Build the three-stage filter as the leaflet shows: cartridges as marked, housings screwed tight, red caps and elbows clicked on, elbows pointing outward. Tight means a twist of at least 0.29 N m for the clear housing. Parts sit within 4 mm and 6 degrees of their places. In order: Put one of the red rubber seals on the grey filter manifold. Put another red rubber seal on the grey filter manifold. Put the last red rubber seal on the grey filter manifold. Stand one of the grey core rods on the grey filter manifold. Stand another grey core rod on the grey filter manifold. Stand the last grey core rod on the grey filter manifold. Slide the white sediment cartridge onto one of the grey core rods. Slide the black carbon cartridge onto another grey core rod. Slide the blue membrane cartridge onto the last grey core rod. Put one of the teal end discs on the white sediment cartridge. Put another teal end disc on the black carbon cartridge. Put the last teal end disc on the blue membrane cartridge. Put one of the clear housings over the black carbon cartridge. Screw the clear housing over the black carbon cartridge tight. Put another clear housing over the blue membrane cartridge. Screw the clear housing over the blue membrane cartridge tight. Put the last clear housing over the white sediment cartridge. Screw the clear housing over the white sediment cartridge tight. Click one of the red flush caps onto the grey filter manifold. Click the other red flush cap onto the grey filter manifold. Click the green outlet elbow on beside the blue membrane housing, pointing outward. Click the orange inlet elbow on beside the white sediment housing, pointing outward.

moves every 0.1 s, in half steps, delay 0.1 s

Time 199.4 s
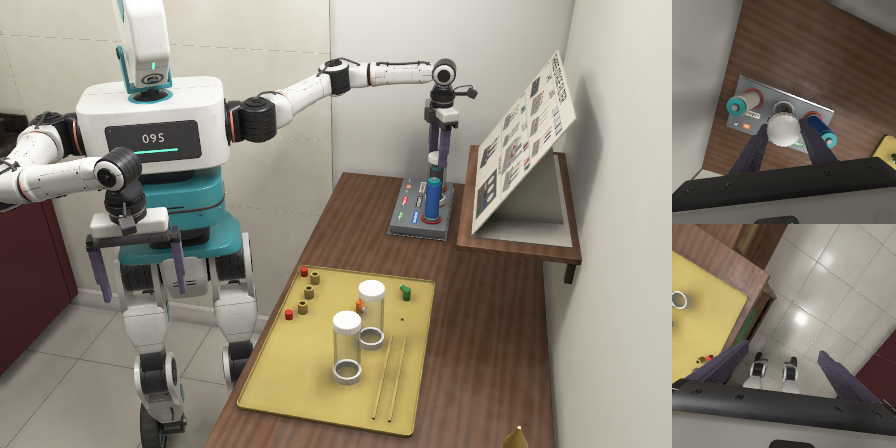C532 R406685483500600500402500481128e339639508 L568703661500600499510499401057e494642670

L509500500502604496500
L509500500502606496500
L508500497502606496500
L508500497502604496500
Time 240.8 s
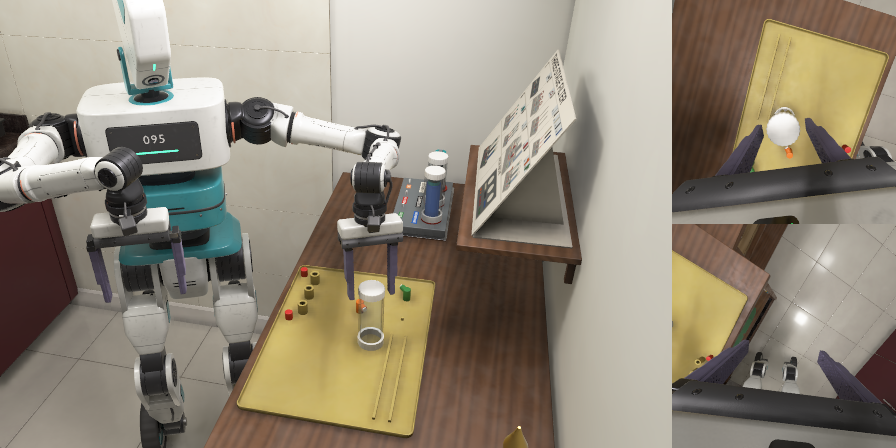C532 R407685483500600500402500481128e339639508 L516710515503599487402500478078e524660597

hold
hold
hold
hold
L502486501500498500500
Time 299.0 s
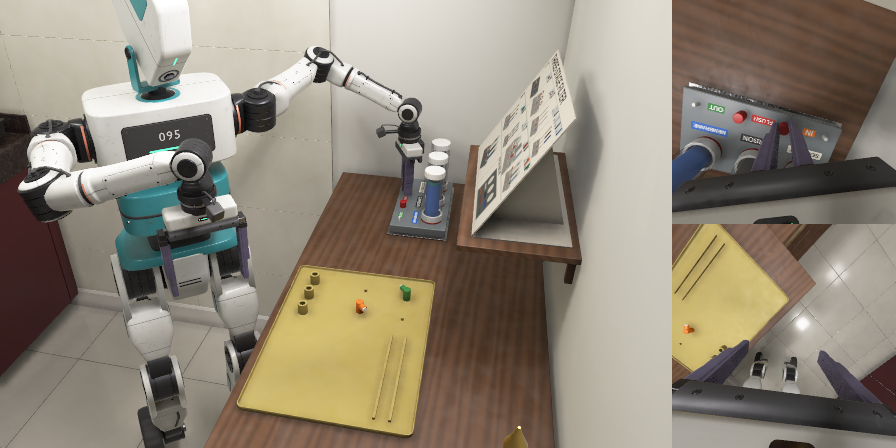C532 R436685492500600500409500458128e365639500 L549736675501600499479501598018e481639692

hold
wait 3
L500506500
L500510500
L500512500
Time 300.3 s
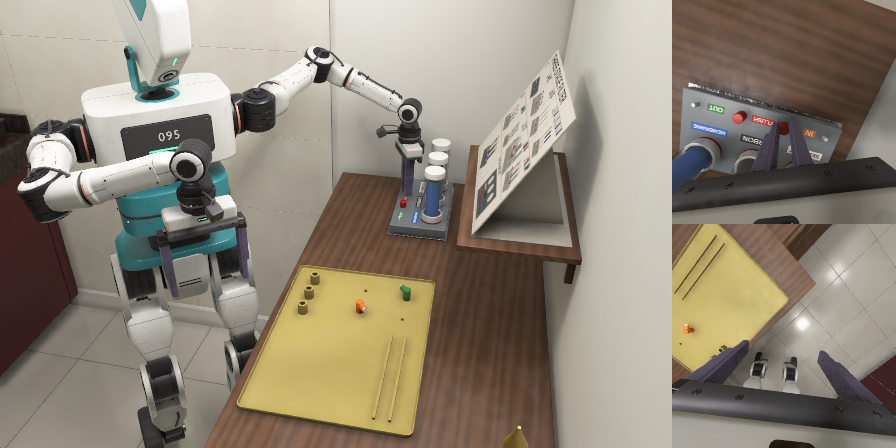C532 R436685492500600500409500458128e364639500 L549736675501600499480501598018e481639691

hold
L502498501
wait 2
L502498501500500500514
L502498501500500500510
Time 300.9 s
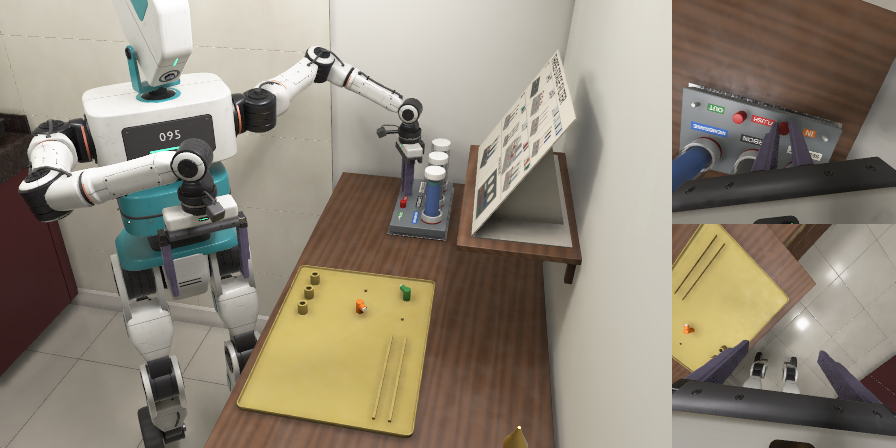C532 R436685492500600500409500458128e365639500 L549736675500600499480501598018e481639691

hold
hold
hold
hold
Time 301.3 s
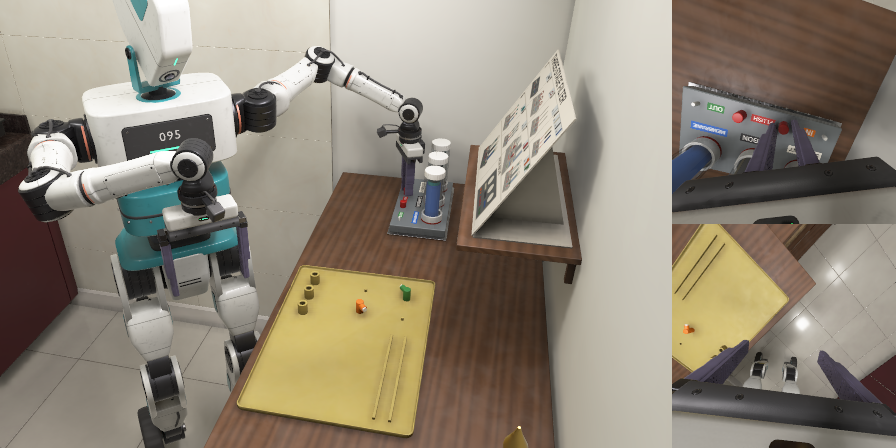C532 R436685492500600500409500458128e365639500 L549736675500600499480501598028e481639691

L499490497
L498470495
L498454477
L495446449501496498500
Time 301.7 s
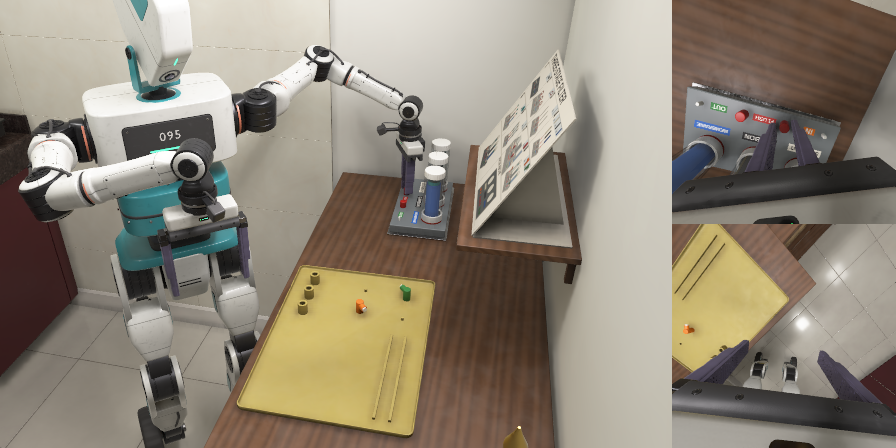C532 R436685492500600500409500458128e365639500 L549733675501600499480501598028e480638692

L494450422501494498515
L493462406500494500500
L493476397500494500500
L492484395500492500500
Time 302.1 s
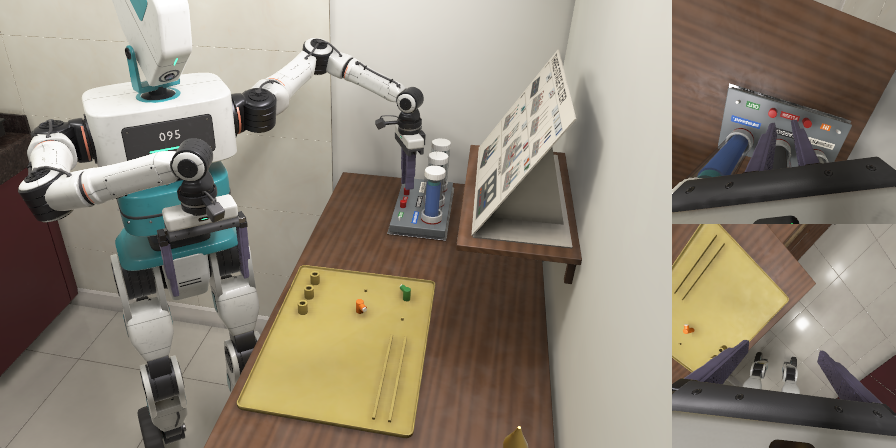C532 R436685492500600500409500458128e365639500 L547722659502600500476500597028e482633690

L490490394498492499500
L490494394499492497500e543510474
L492496395501492498500e550516468
L493498393500494500500
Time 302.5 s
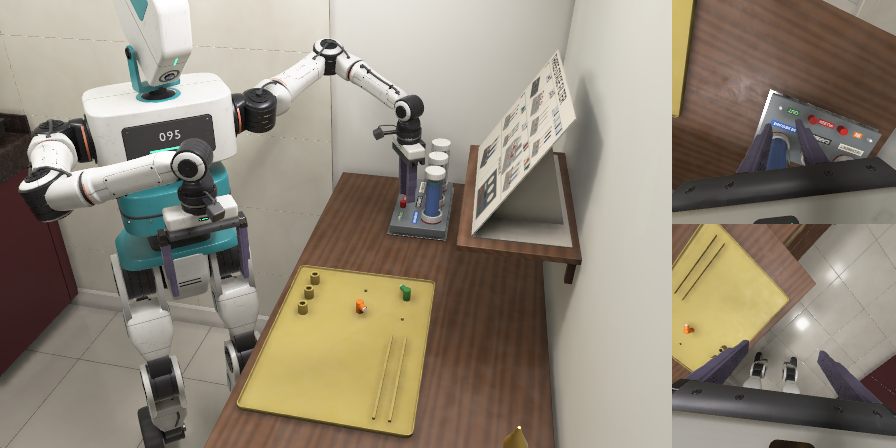C532 R436685492500600500409500458128e365639500 L545720636503600501470500595043e490633685

L493498393500494500500
L492498395499492497500
L490498394499492497500
L490496394500492500500
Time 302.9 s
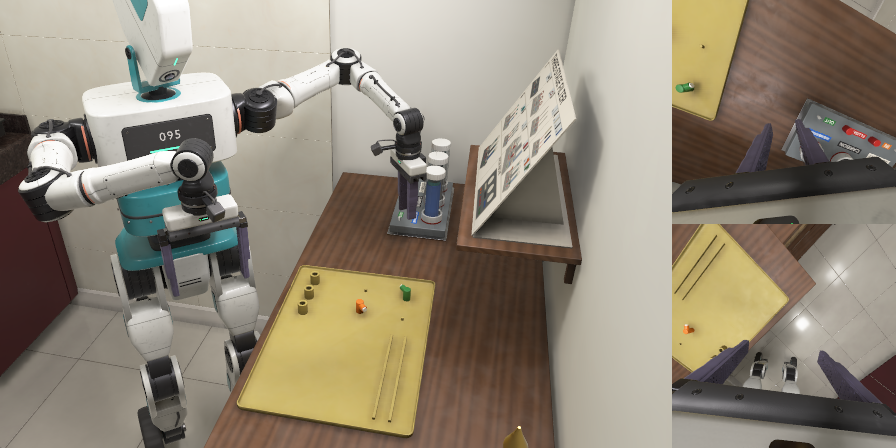C532 R436685492500600500409500458128e365639500 L543719612504600501465500594043e503636674

L492498395501492498500
L492500395501494498500
L492502395501494498500
L493506393499492497500
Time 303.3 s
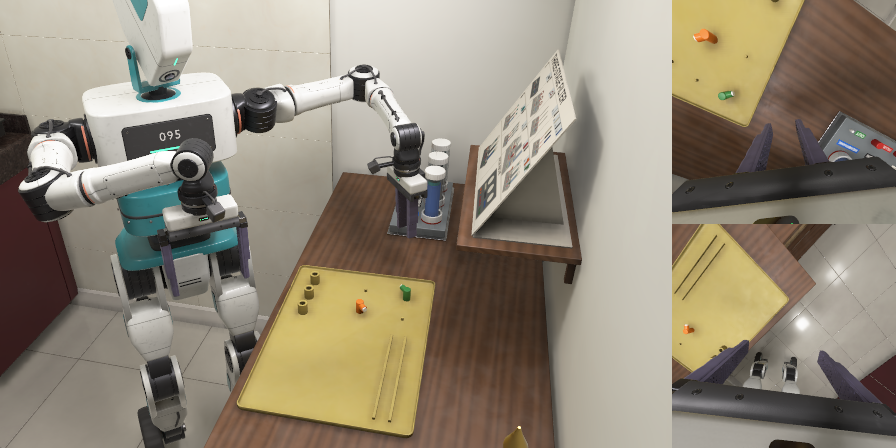C532 R436685492500600500409500458128e365639500 L541718588505600503460500592043e515644658

L493514395499492497500
L492524399501494498500
L494534413501494498500e515526416
L496546437
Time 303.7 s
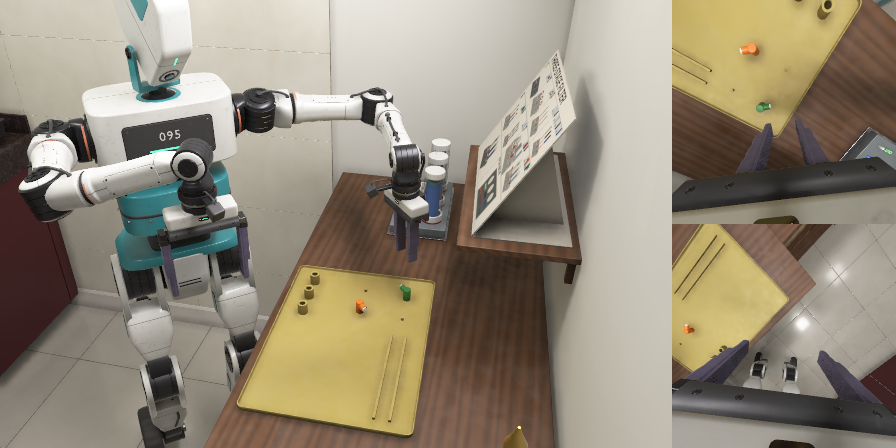C532 R436685492500600500409500458128e365639500 L539722565506600504455499589043e522653637

L497546463498498499500
L498538486
L500524496
hold
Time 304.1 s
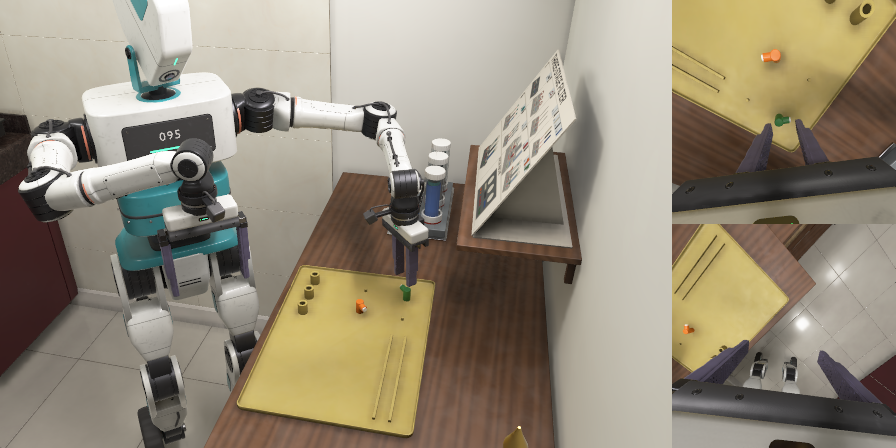C532 R436685492500600500409500458128e365639500 L538732556506600504452499588043e523657627

hold
L500500500
hold
L501508498498502499500
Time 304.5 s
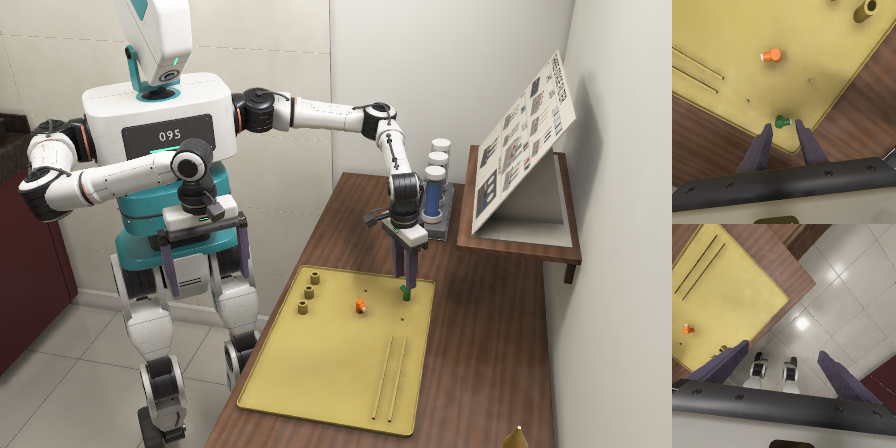C532 R436685492500600500409500458128e364639500 L538732555506600503452500588043e523657627

L502520496498506499500
L502532496
L501538498
L500534500
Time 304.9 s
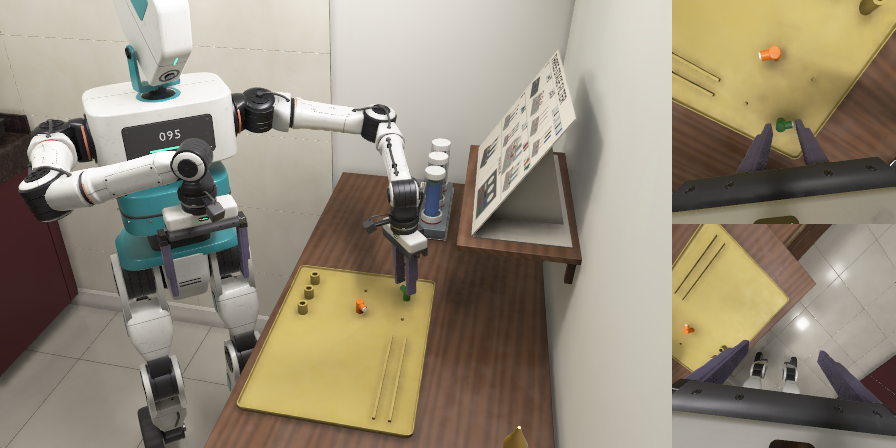C532 R436685492500600500409500458128e364639500 L539737555506600503455501589043e523658627

L500526500
L500514500
L500506500
hold
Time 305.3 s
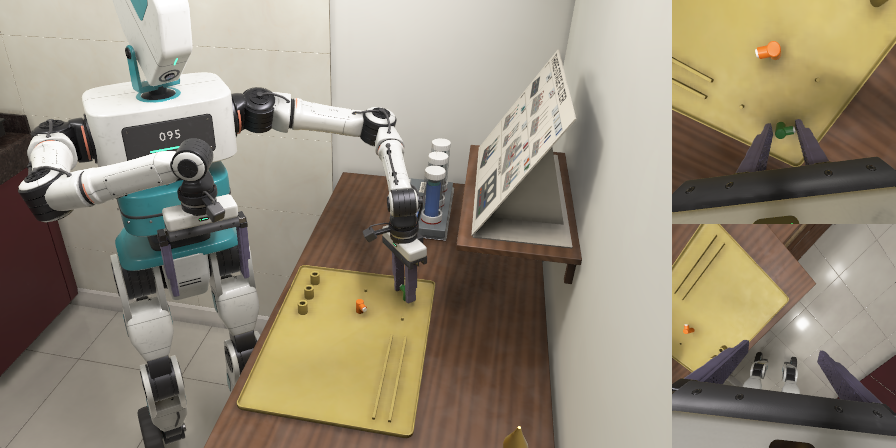C532 R436685492500600500409500458128e364639500 L539742555506600502455501589043e523660626

L500500500501502498475
hold
L500500500500500500500
hold
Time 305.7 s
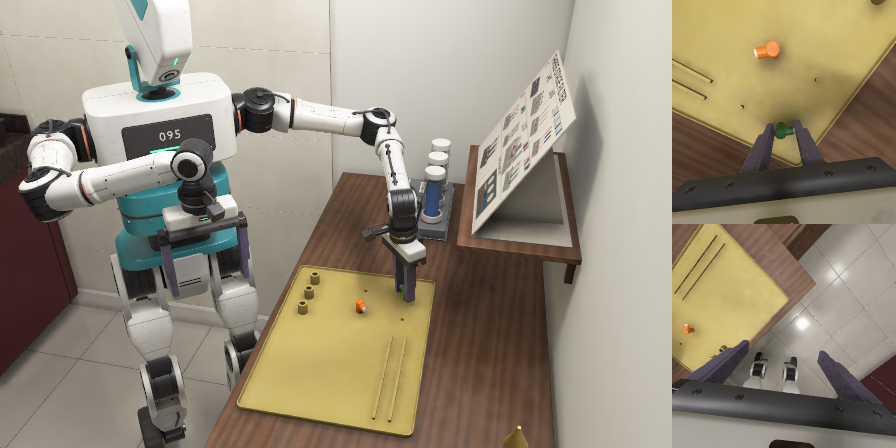C532 R436685492500600500409500458128e364639500 L539742555507600503456501590031e523660626

hold
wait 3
L499480502
L500460504500496500500
L501450516500484500500
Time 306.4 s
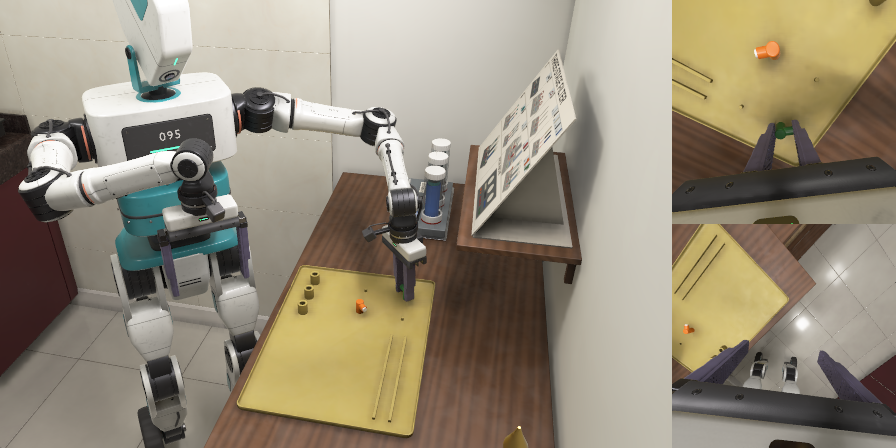C532 R436685492500600500409500458128e364639500 L539741555507600503455501589031e523659626

L500448529500474500500
L499458539500468500500
L500468542499464502500
L500476542501464503500
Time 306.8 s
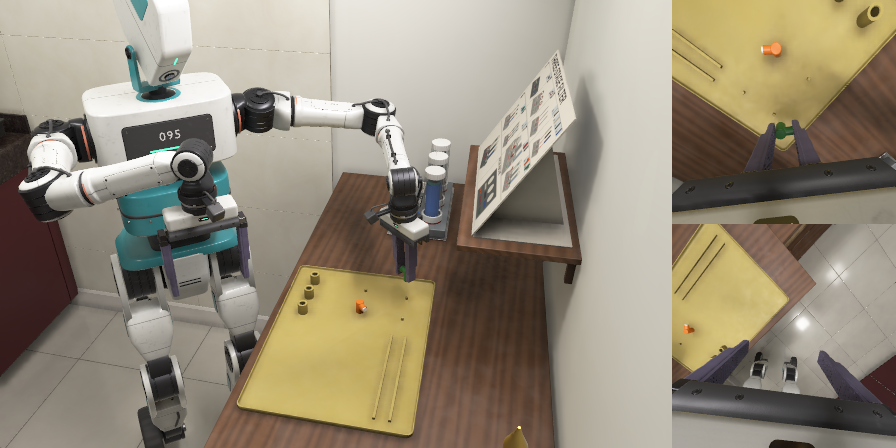C532 R436685492500600500409500458128e365639500 L539730561507600503440502580031e523655632

L500482542502464501500
L499486539500464500500
L499486539500464500500
L500488542502464501500
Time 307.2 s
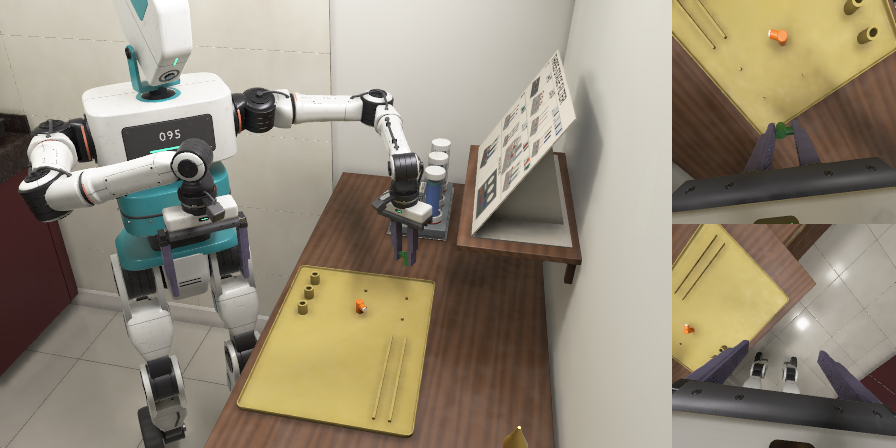C532 R436685492500600500409500458128e365639500 L539726570505600505420501560031e522652640

L500490542502464501500
L500492542500464500500
L501492540500464500500
L499492539499466502500
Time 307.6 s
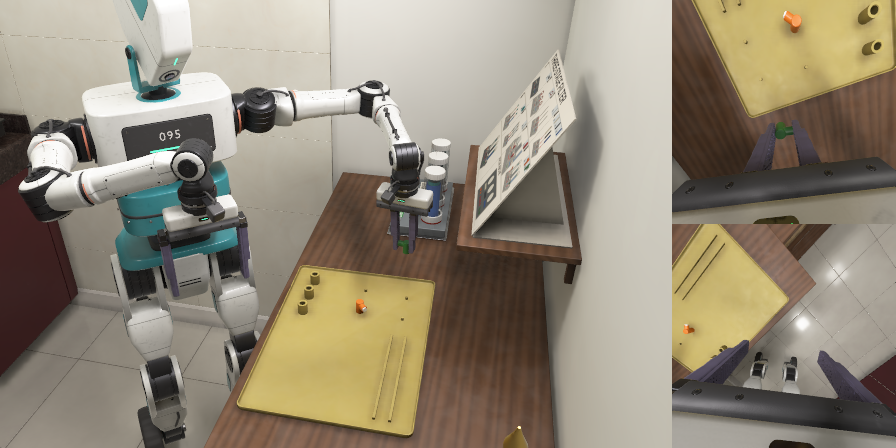C532 R436685492500600500409500458128e364639500 L539723579504600506407501536031e520649648

L500492542501466503500
L500494542502464501500
L499494539500464500500
L499494539500464500500
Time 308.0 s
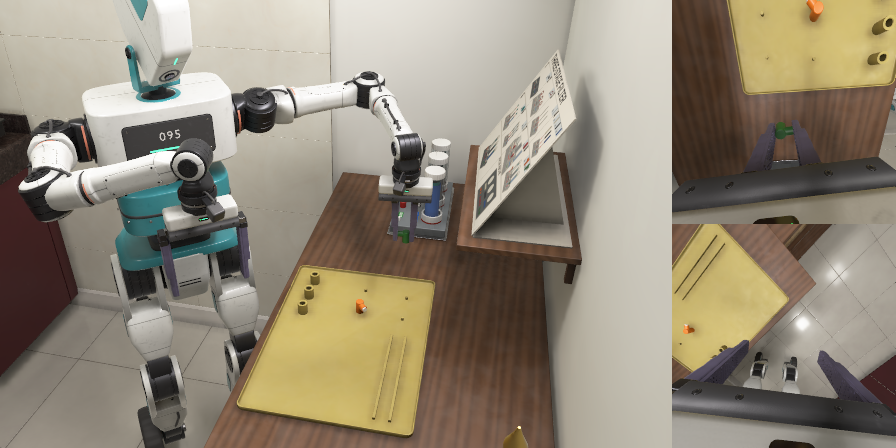C532 R436685492500600500409500458128e364639500 L539722588501600507400501509031e517645655

L500494542500464500500e483488532
L500496542500464500500e482490529
L501496540500464500500e482490529
L501496540502464501500
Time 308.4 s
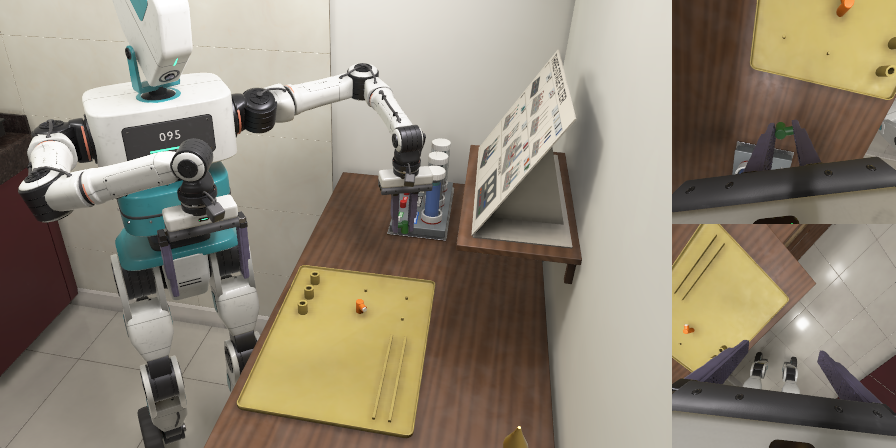C532 R436685492500600500409500458128e365639500 L539720599499600507403501477031e512641664

L499496539500464500500
L498498541500464500500
L500498542500466500500
L501498540500466500500
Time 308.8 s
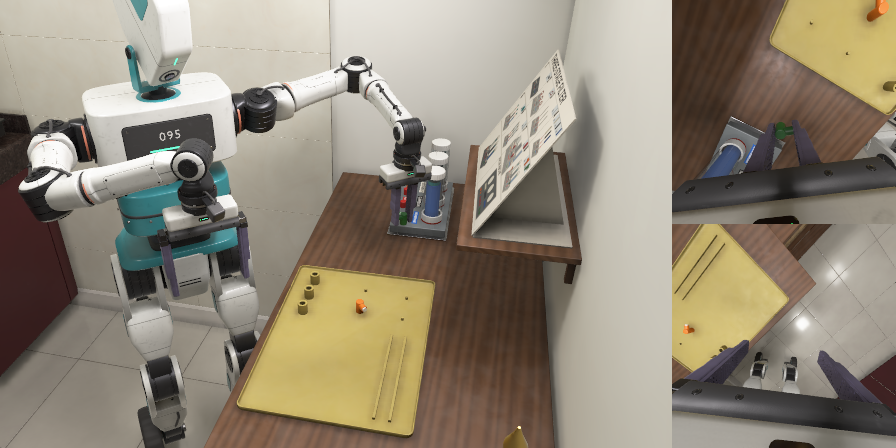C532 R436685492500600500409500458128e365639500 L539720606498600506411501454031e508639669

L499498539499464502500
L499500539502464501500
L501502540500464500500
L501502540500464500500
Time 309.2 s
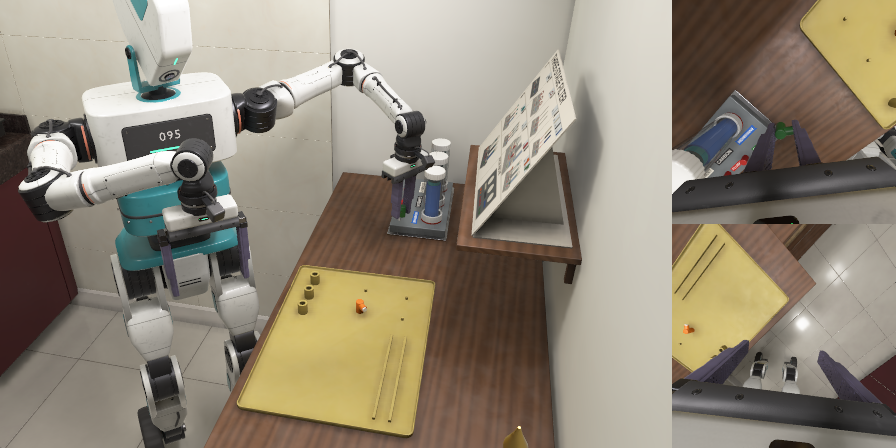C532 R436685492500600500409500458128e364639500 L539719616496600506429501429031e502635675

L500504542500464500500
L501508540500464500500
L501510540500464500500e478496519
L499514539500466500500e478498519
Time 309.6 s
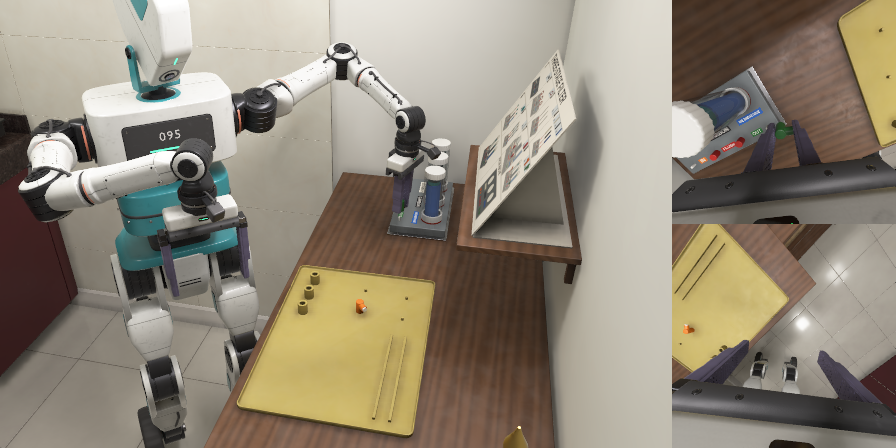C532 R436685492500600500409500458128e364639500 L539721626494600504452500412031e497633679

L500518538500466500500
L500526533500470500500
L501534527502476501500
L501534516500486500500
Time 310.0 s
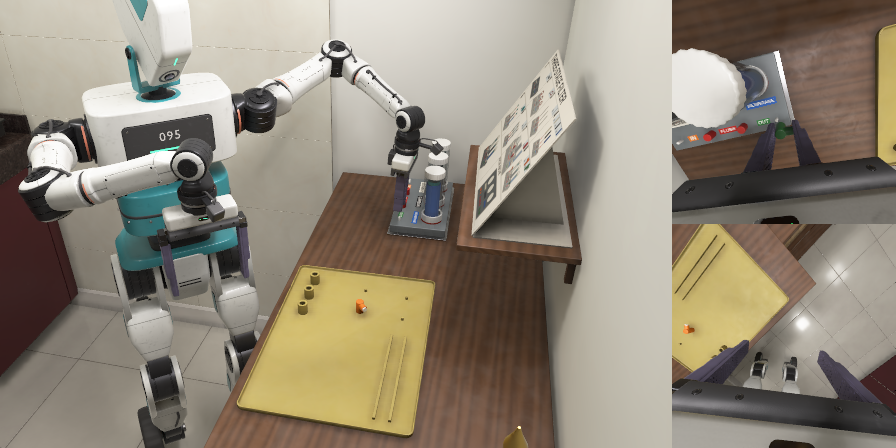C532 R436685492500600500409500458128e365639500 L539725633493600502472500404031e494632682

L500528504
L500516500
hold
hold
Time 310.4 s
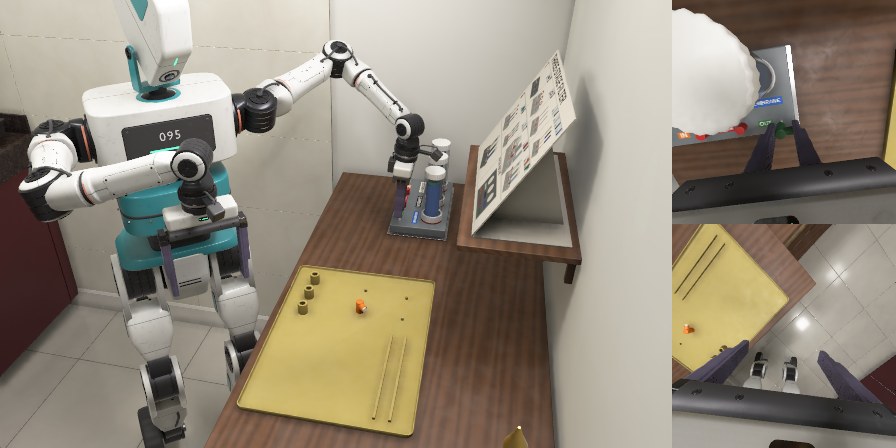C532 R436685492500600500409500458128e365639500 L540731635493600502479500402030e495632681

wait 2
L503502499502498501500
L505504498
L503506499
L500506500
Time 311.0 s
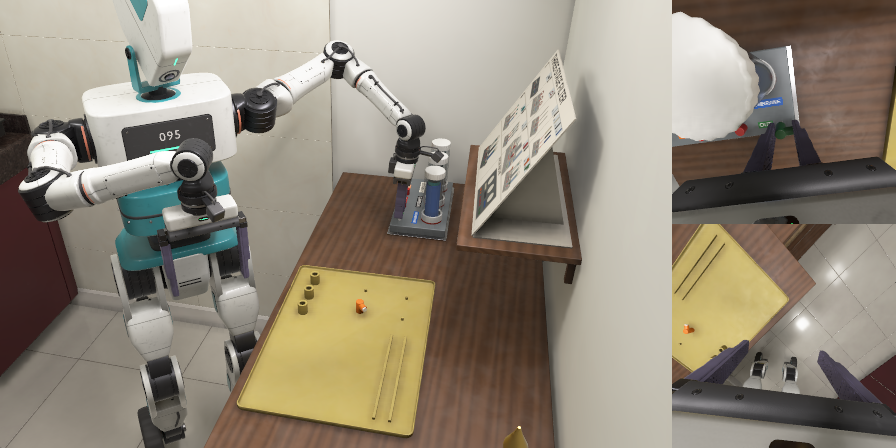C532 R436685492500600500409500458128e365639500 L540731635493600502479501402031e496633680

L500506500
L500508500
L500510500
L500510500
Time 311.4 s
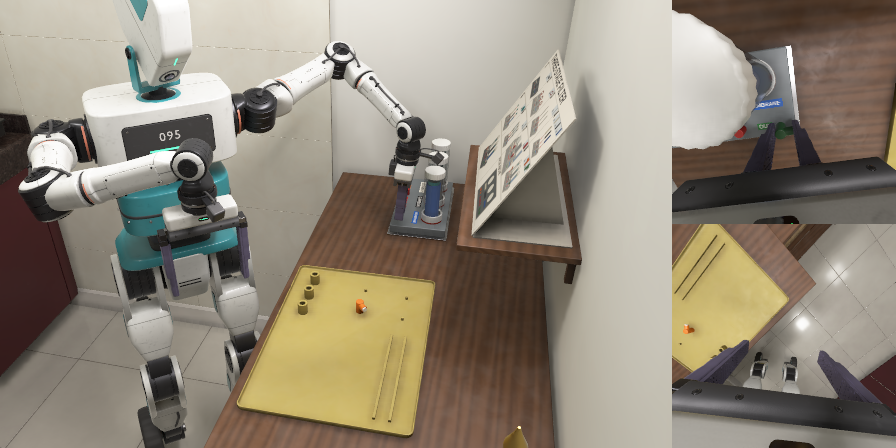C532 R436685492500600500409500458128e365639500 L540733634493600502479501402030e497633680

L500510500
L500508500
L500506500
hold
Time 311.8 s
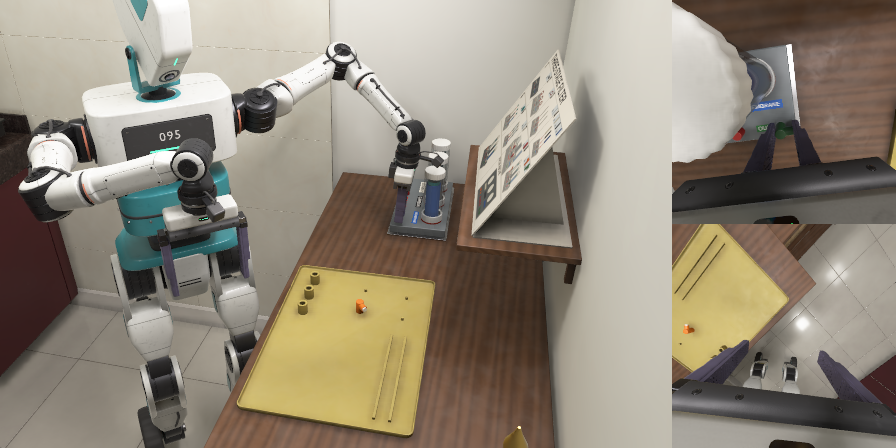C532 R436685492500600500409500458128e365639500 L540735634493600502479501402030e497633679

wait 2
L500506500
L500508500
L500510500
L500514500
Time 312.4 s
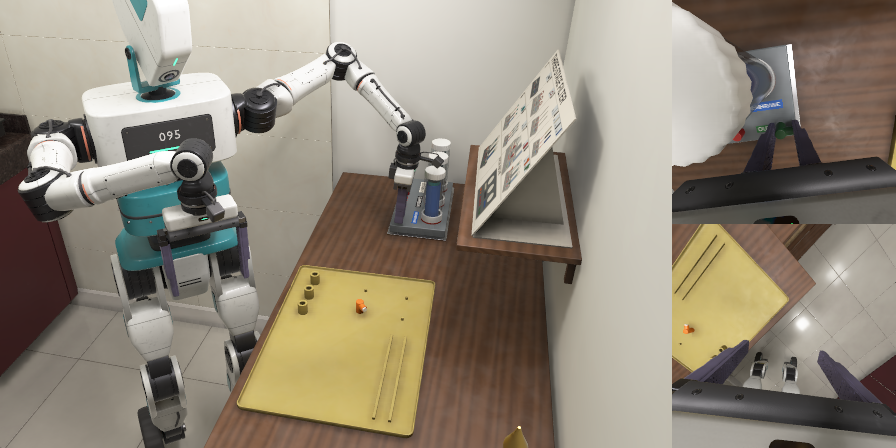C532 R436685492500600500409500458128e365639500 L540735634493600502479501402030e497633679

hold
hold
L500508500
L500504500
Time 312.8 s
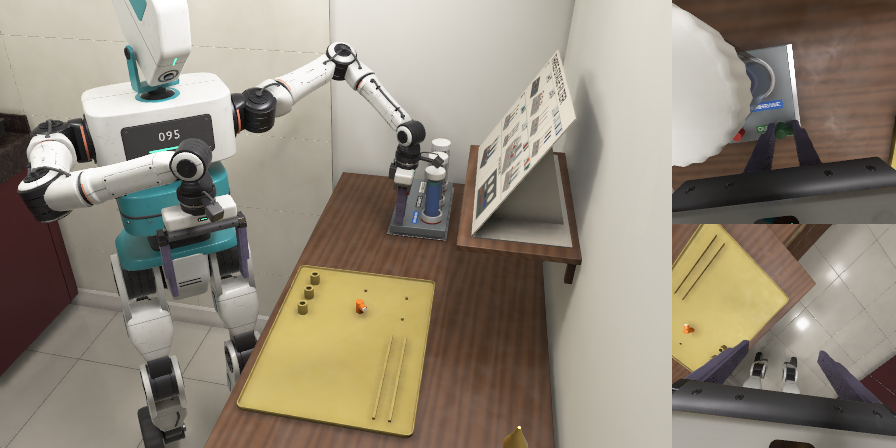C532 R436685492500600500409500458128e365639500 L540735634493600503479501402030e498633679

L500500500
L500498500
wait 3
L500498500500500500517
hold
hold
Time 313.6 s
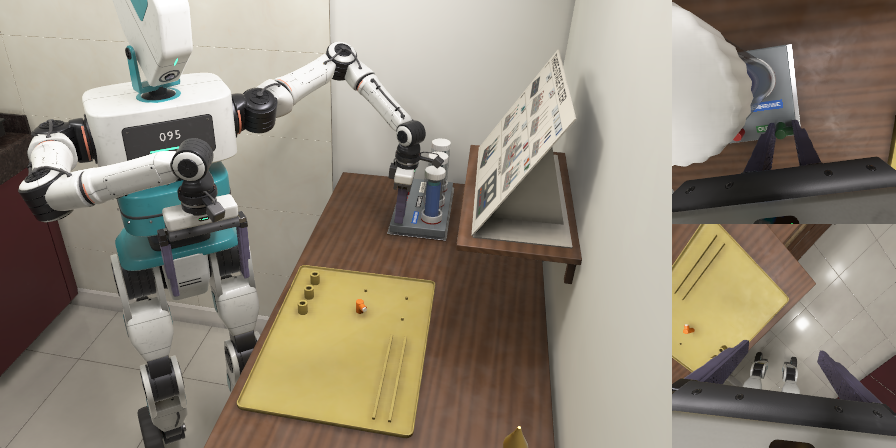C532 R436685492500600500409500458128e365639500 L540735634493600502480501402030e497633679

hold
hold
hold
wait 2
L498480499
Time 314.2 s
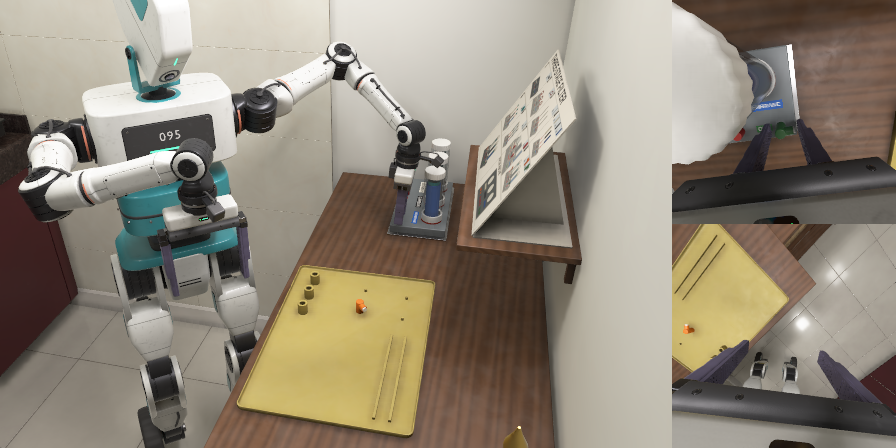C532 R436685492500600500409500458128e365639500 L540735634493600502479501402047e497633679

L497460496500504500500
L495444482501514498500e489498508
L491440467501524498500
L487452457500530500500
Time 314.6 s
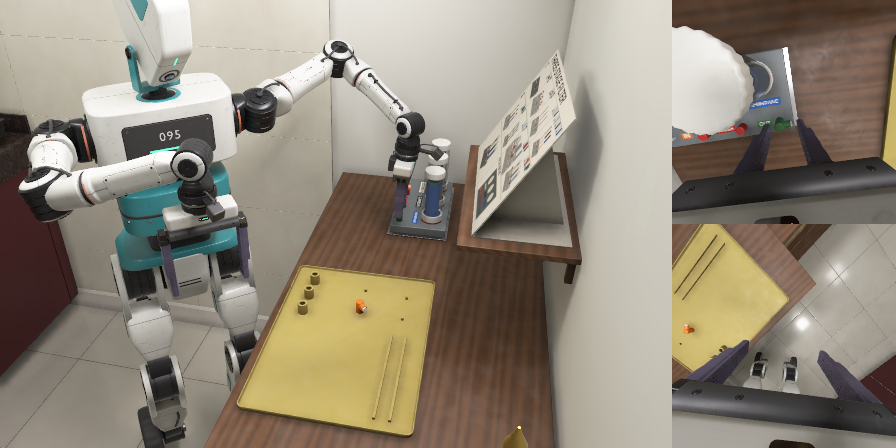C532 R436685492500600500409500458128e365639500 L540727633494600503475501403047e495632681

L485470451500534500503
L484482449498536499500
L484488449498538499500
L484492449499538502500
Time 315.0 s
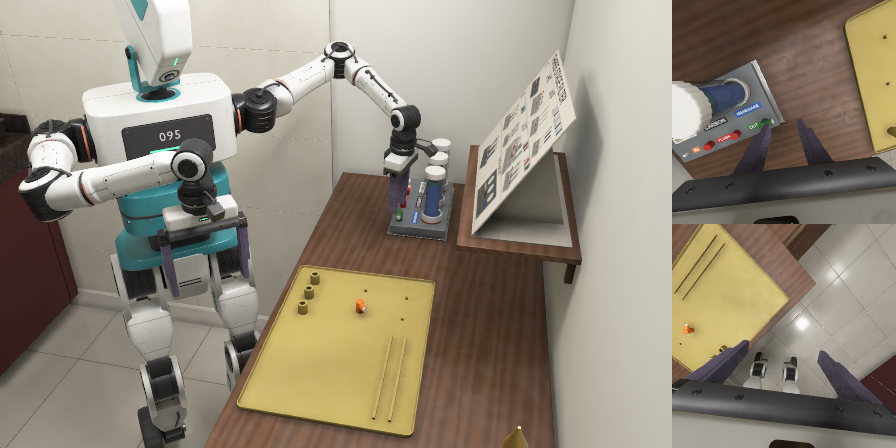C532 R436685492500600500409500458128e365639500 L537719623496600504451501413050e497633679

L484496449500536500500
L484498449498536499500
L483500450498536499500
L486500449498536499500
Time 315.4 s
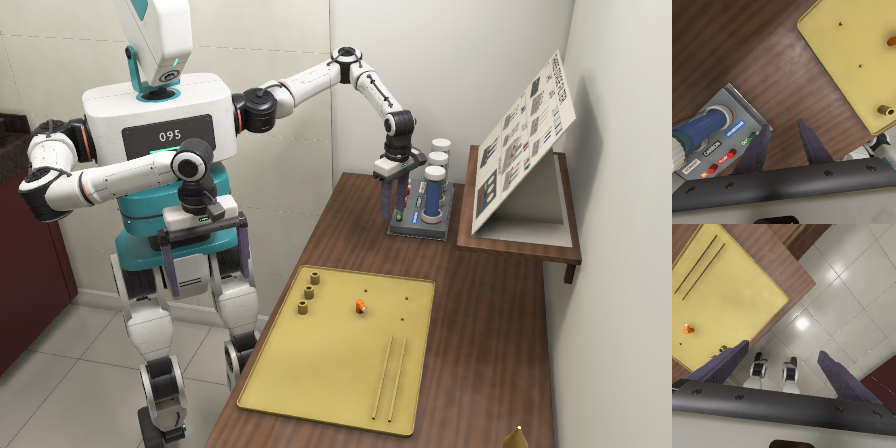C532 R436685492500600500409500458128e365639500 L533718611497600505428501430050e503635674

L486502449500536500500
L484502449500534500500
L484502449497536501500
L484502449497536501500
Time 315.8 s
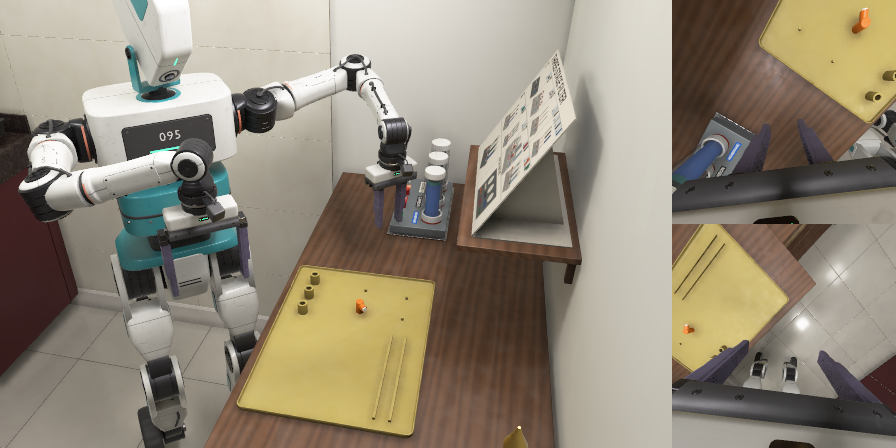C532 R436685492500600500409500458128e365639500 L529718600499600505412501452050e509638667

L484502449498536499500
L484502449498536499500
L484502449498536499500
L484502449500536500500
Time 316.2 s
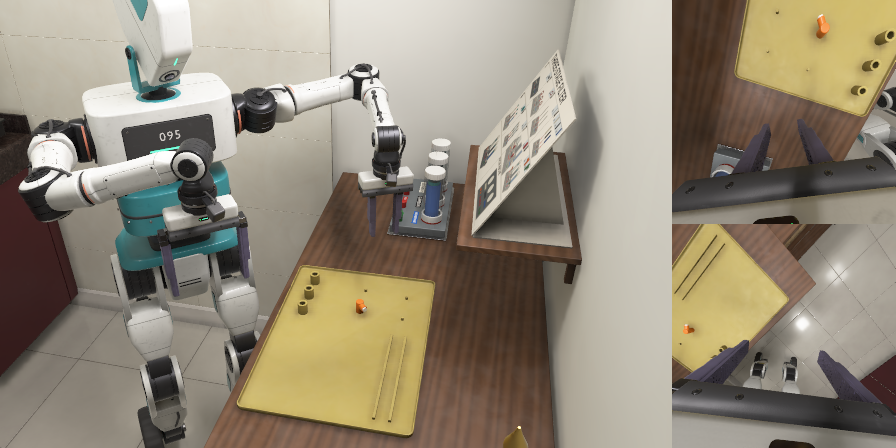C532 R436685492500600500409500458128e365639500 L526718588500600504402501479050e514643659

L486502449499536502500
L486502449497536501500
L484502449498536499500
L482502448498536499500
